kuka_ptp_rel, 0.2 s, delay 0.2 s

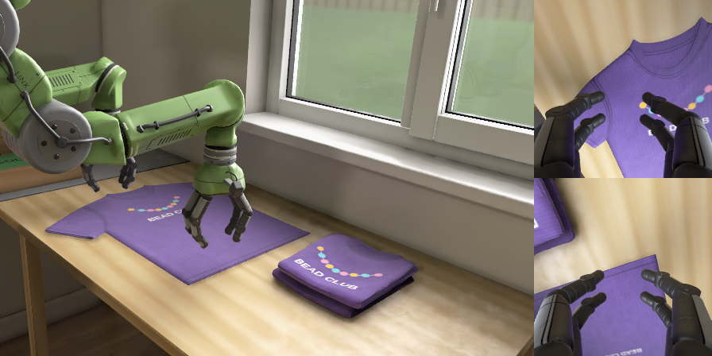R joints 5 -34 53 80 137 123 -29, 383 -222 80, 0 0 -100, -95 31 0, 51, tips 18 -33 147, 18 33 146, -18 33 146, -18 -34 147. L joints -4 -30 49 80 138 123 -57, 389 176 71, 0 0 -100, 95 -31 0, 52, tips 18 34 146, 18 -34 147, -18 -34 147, -18 34 147. Torso joints 798. Base. Camera -237 -892 513, 71 63 -32, 68 -73 7

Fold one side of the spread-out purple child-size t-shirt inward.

R: PTP_REL {A1 -1.19, A2 1.04, A3 -0.87, A4 -1.37, A5 0.77, A6 -1.69, A7 -2.80}
R: GRIP(51.1)
L: PTP_REL {A1 1.60, A2 0.77, A3 -1.29, A4 -0.18, A5 0.72, A6 -0.79, A7 3.96}
L: GRIP(52.2)
